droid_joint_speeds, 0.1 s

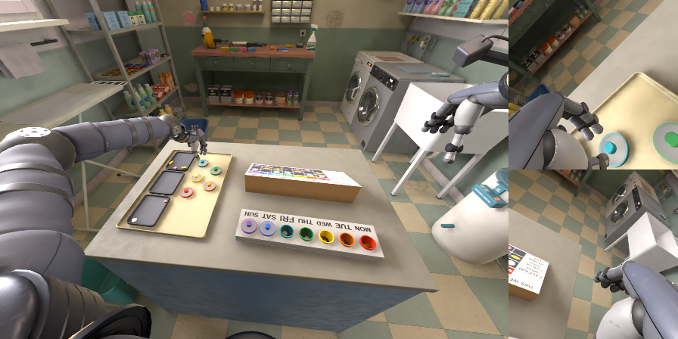R joints 93 45 -57 101 -112 101 -133, 568 -222 339, 0 0 -100, 100 0 0, 96, tips 15 -12 123, 21 106 124, 4 106 125, -13 107 122, -28 104 102. L joints 94 59 -114 69 88 -36 19, 656 470 56, 0 0 -100, -100 -7 0, 24, tips 15 -27 125, 24 -66 125, 6 -66 125, -10 -40 66, -22 -40 59. Torso joints 657. Base. Head 20 42. Camera 129 29 555, 70 25 -67, 34 -94 0

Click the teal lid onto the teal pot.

[-0.03, 0.00, -0.01, 0.01, -0.01, -0.02, 0.01, 0.00, 0.000, 0.000, 0.000, 0.000, 0.000, 0.000, 0.000, 0.000, 0.000, 0.000, 0.000, 0.000, 0.000, 0.000, 0.000, -0.17, -0.08, -0.06, -0.10, 0.01, 0.21, 0.03, 0.76, 0.000, 0.000, 0.000, 0.000, 0.000, 0.000, 0.000, 0.000, 0.000, 0.000, 0.000, 0.000, 0.000, 0.000, 0.000, 0.012, 0.000, 0.000, 0.00, 0.00, 0.00]
